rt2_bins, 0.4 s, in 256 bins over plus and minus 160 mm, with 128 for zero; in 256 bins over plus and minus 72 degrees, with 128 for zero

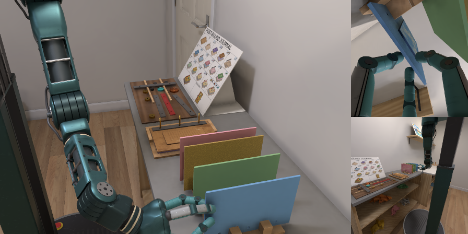R 402 -481 103, 100 1 0, -1 50 87, 24, tips 0 -20 153, 18 10 153, -17 10 153. Base. Camera 212 -948 630, 21 84 -49, 97 -25 0

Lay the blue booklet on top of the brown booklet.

0 129 127 129 128 128 128 213 128 128 128 128 128 128 128 128 128 128 128 128
